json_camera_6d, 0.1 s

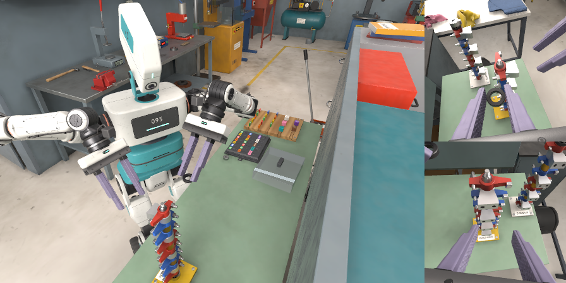R -238 165 727, 44 88 17, -64 45 -63, 60. L -68 95 711, -36 93 -6, -85 -30 43, 33. Base. Camera 917, 0 -82 -58
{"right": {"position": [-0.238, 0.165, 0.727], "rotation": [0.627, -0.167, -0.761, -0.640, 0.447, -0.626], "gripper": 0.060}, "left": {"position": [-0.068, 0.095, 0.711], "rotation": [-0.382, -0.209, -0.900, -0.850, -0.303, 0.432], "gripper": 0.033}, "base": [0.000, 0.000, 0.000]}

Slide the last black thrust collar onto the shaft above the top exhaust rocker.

{"right": {"position": [-0.238, 0.165, 0.727], "rotation": [0.627, -0.167, -0.761, -0.640, 0.446, -0.626], "gripper": 0.060}, "left": {"position": [-0.091, 0.107, 0.689], "rotation": [-0.422, -0.224, -0.879, -0.813, -0.335, 0.476], "gripper": 0.000}, "base": [0.000, 0.000, 0.000]}
